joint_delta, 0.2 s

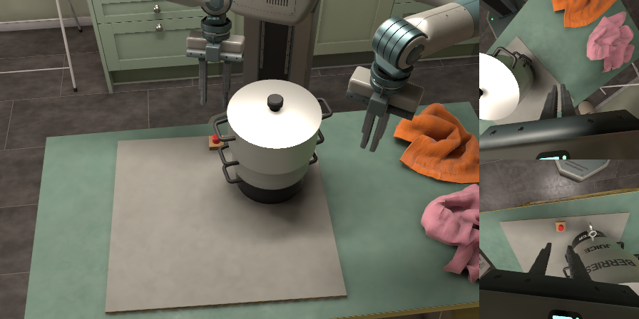R joints 111 20 -97 121 -91 80 -88, 517 -4 1035, 29 5 -96, -17 98 0, 40. L joints 120 49 -105 86 -71 100 -153, 629 378 1144, 0 0 -100, 16 99 0, 9. Torso joints 676. Base. Camera 1427 356 2016, -60 -19 -78, -32 95 1

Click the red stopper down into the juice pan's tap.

R440503456537385466504500 L500500500500500500501501 B500500500
